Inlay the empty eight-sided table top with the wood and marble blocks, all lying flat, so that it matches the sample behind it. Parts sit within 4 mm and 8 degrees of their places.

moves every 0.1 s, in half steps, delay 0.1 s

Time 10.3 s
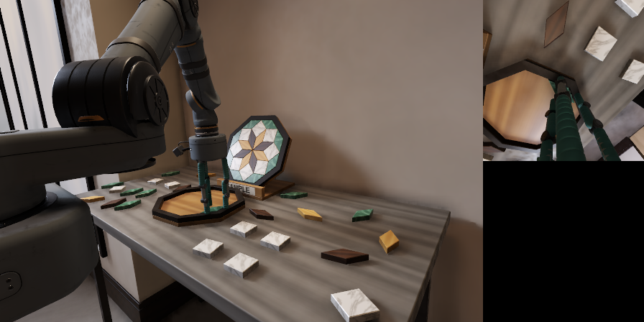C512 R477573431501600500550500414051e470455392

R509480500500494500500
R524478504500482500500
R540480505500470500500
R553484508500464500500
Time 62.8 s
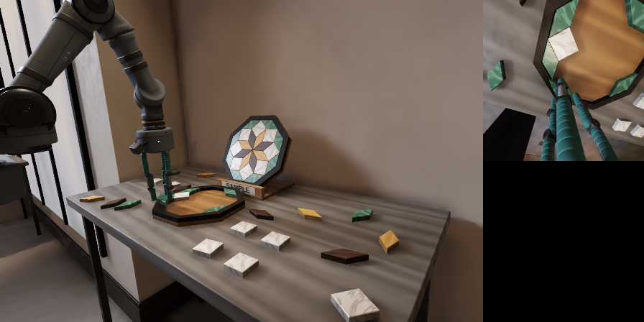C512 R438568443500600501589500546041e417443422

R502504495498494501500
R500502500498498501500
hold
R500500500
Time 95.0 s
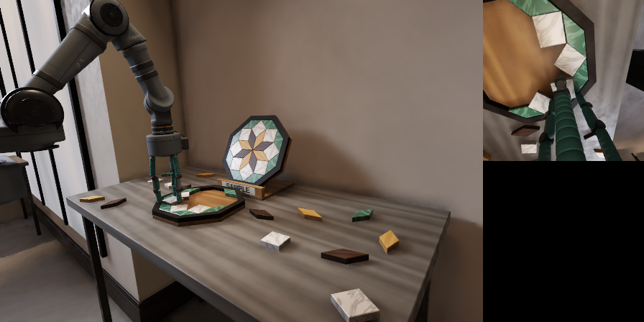C512 R440572454500600499489499401058e419447435

hold
hold
hold
R500500500500500500515
R500500500500500500508
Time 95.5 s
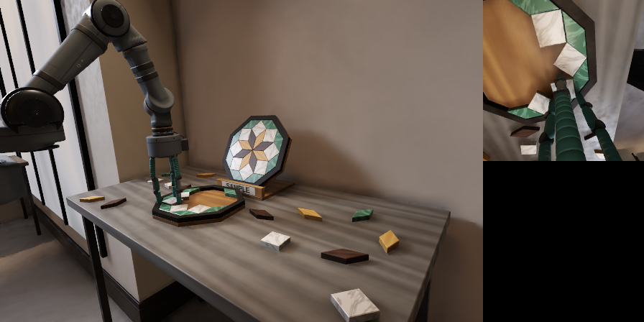C512 R440573454500600499489499401058e419447435

hold
hold
hold
hold
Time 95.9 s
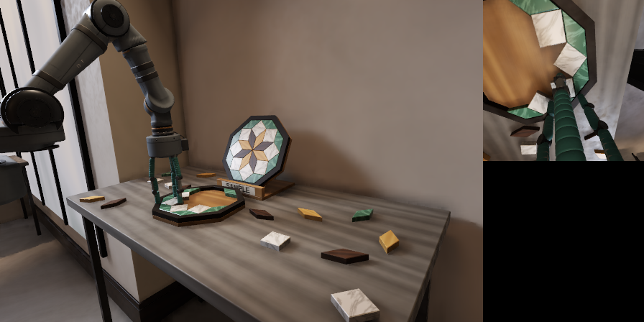C512 R440573454500600499489499401067e419447435

R492488502500500500490
R478476506
R456474515
R433478521
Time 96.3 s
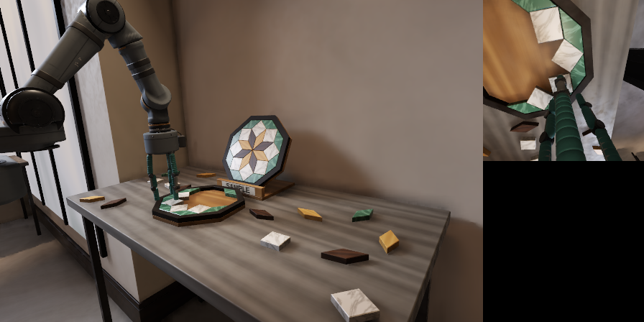C512 R435569455500600499489499401057e415444435

R417484527500502500500
R407490529
R404496531501502502500e445488520
R404498531501502502500
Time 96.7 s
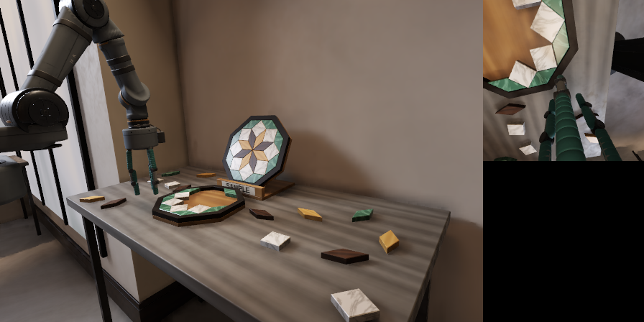C512 R415566462501600500488500401057e402439439

R405500528501502502500e446496522
R404504531501502502500e448502521
R410508530e452504516
R419510526501502502500e457510516
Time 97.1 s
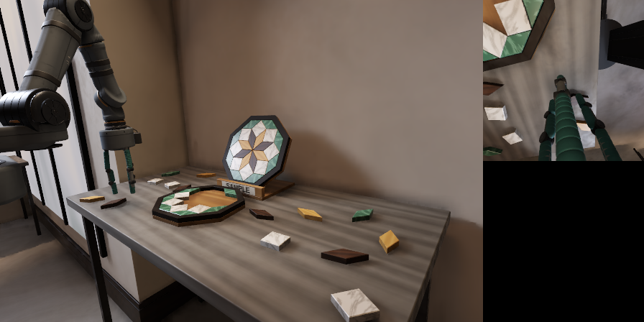C512 R395567468501600500486500401057e390439444

R434514521e466514517
R451518515502502504500
R473518509
R491514504
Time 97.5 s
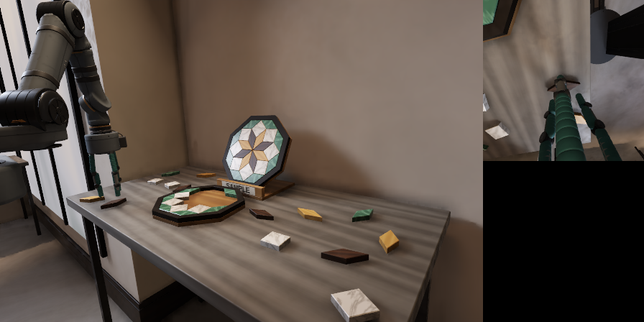C512 R384570471501600500485501401057e384442448

R498508501
R500502500
hold
hold
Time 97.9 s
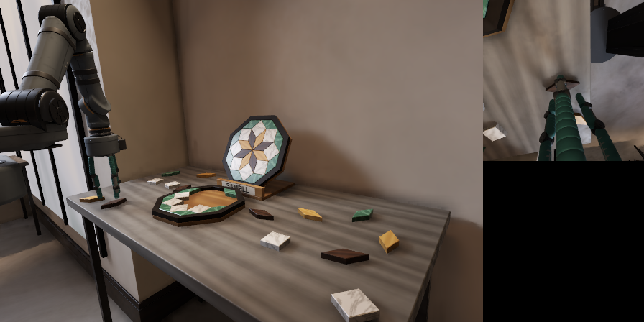C512 R384571471500600501485501401057e384443449

hold
R500512500
R502524499498500501500
R503528501
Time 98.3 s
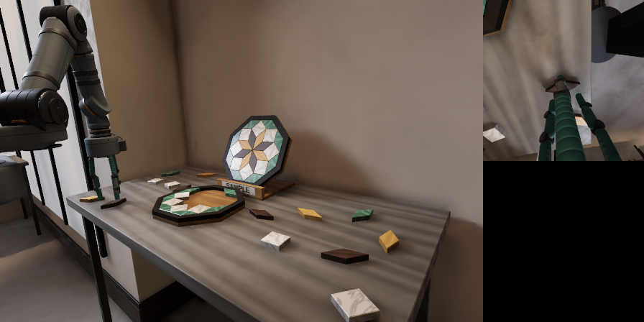C512 R384574471500600500485500401057e384444451

R501522502
R500512500
hold
hold
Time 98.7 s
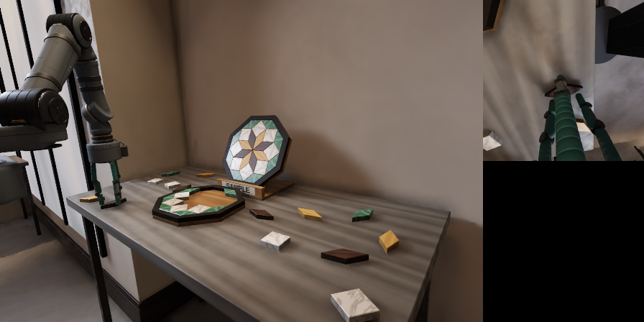C512 R384577472500600500485500401057e384447454

R500500500500500500482
R498502501
hold
hold
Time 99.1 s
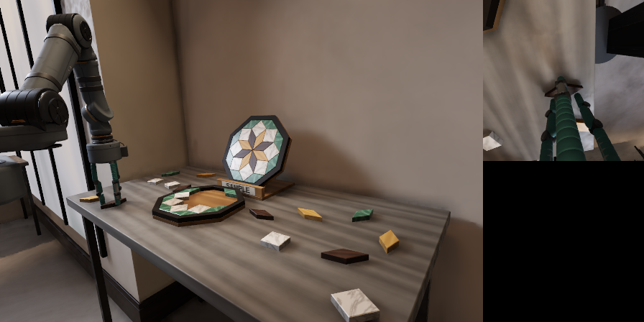C512 R384577472500600500485500401042e384447454

hold
hold
hold
R506486499
R517470498500498500500
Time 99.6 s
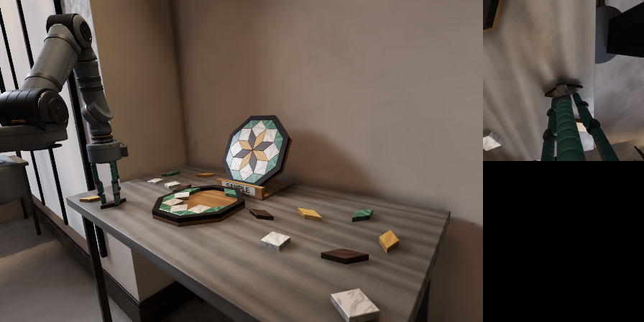C512 R385576472500600500485500401041e384446453

R539464494500494500500
R565466491500488500500
R584472486499486498500
R592480480499488498500
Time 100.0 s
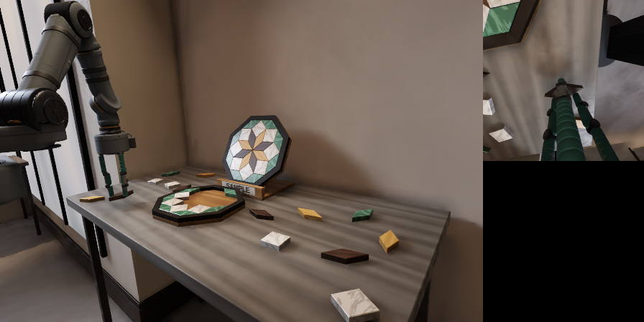C512 R397569470500600500492500400041e392442444

R595486476500488500500
R597490471500488500500
R598492468499486498500
R595494467501486497500
